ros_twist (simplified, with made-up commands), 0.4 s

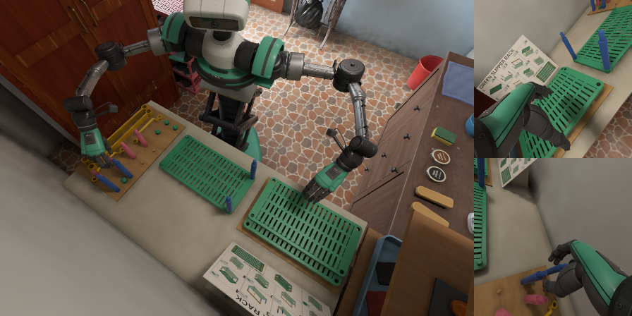R 626 -224 1023, 1 0 -100, 81 58 1, 39, tips 15 20 125, 24 74 126, 7 74 125, -10 40 66, -22 40 59. L 418 541 1015, 0 0 -100, -87 50 0, 96, tips 15 12 123, 21 -106 124, 4 -106 125, -13 -107 122, -28 -104 102. Base. Camera 815 385 1820, -43 -17 -89, -39 92 1

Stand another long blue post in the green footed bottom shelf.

right_twist: {linear: {x: -0.004, y: -0.001, z: -0.104}, angular: {x: 0.00, y: 0.00, z: -0.02}}
right_gripper: {position: 0.031}
right_thumb: {thumb_x: 0.002, thumb_y: 0.015, thumb_z: -0.003}
right_index: {index_x: -0.002, index_y: -0.009, index_z: -0.002}
right_middle: {middle_x: 0.000, middle_y: -0.007, middle_z: 0.000}
right_ring: {ring_x: 0.000, ring_y: 0.000, ring_z: 0.000}
right_little: {little_x: 0.000, little_y: 0.000, little_z: 0.000}
left_twist: {linear: {x: 0.000, y: 0.000, z: 0.000}, angular: {x: 0.00, y: 0.00, z: 0.00}}
left_gripper: {position: 0.096}
left_thumb: {thumb_x: 0.000, thumb_y: 0.000, thumb_z: 0.000}
left_index: {index_x: 0.000, index_y: 0.000, index_z: 0.000}
left_middle: {middle_x: 0.000, middle_y: 0.000, middle_z: 0.000}
left_ring: {ring_x: 0.000, ring_y: 0.000, ring_z: 0.000}
left_little: {little_x: 0.000, little_y: 0.000, little_z: 0.000}
cmd_vel: {linear: {x: 0.000, y: 0.000}, angular: {z: 0.000}}
